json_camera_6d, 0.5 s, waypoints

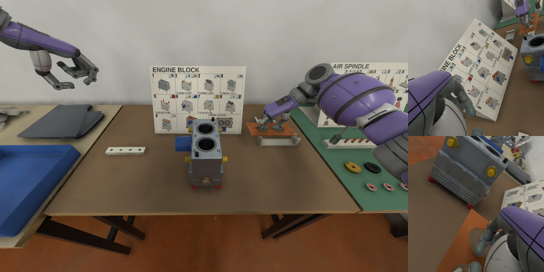R 262 -27 549, 1 71 70, -100 2 0, 3, tips 18 33 107, 19 59 108, 6 43 68, -10 41 61. L -323 -128 358, 0 71 70, -70 50 -51, 10, tips 18 -29 106, 18 -65 108, 7 -44 74, -10 -40 66. Base. Head 0 45. Camera 1265, 0 -71 -70
{"right": {"position": [0.262, -0.027, 0.549], "rotation": [0.014, 0.704, -0.710, -1.000, 0.015, -0.004], "gripper": 0.003, "thumb": [0.018, 0.033, 0.107], "index": [0.019, 0.059, 0.108], "middle": [0.006, 0.043, 0.068], "ring": [-0.010, 0.041, 0.061]}, "left": {"position": [-0.323, -0.128, 0.358], "rotation": [0.711, 0.493, -0.501, -0.703, 0.500, -0.506], "gripper": 0.010, "thumb": [0.018, -0.029, 0.106], "index": [0.018, -0.065, 0.108], "middle": [0.007, -0.044, 0.074], "ring": [-0.010, -0.040, 0.066]}, "base": [0.000, 0.000, 0.000], "head": [0.000, 0.784]}

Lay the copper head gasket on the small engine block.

{"right": {"position": [0.256, -0.047, 0.529], "rotation": [-0.030, 0.705, -0.709, -1.000, -0.017, 0.025], "gripper": 0.000, "thumb": [0.018, 0.036, 0.105], "index": [0.018, 0.055, 0.106], "middle": [0.006, 0.043, 0.068], "ring": [-0.010, 0.041, 0.061]}, "left": {"position": [-0.321, -0.129, 0.361], "rotation": [0.711, 0.492, -0.502, -0.703, 0.497, -0.509], "gripper": 0.009, "thumb": [0.018, -0.030, 0.105], "index": [0.018, -0.065, 0.108], "middle": [0.007, -0.044, 0.074], "ring": [-0.010, -0.040, 0.066]}, "base": [0.001, 0.000, 0.000], "head": [0.000, 0.783]}
